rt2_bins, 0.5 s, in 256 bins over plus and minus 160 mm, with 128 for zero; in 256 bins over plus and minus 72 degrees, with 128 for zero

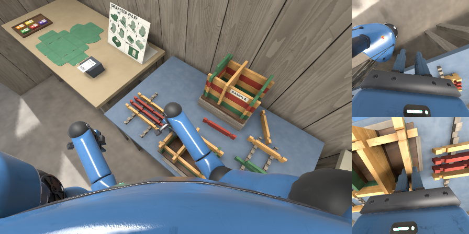R 423 14 136, 0 0 -100, 63 77 0, 14. L 346 384 117, 0 0 -100, 97 23 0, 28. Base. Head 0 62. Camera 95 0 927, 47 0 -88, 0 -100 0

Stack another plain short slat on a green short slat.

0 128 128 114 128 128 128 255 128 128 128 128 128 128 180 128 128 128 128 128
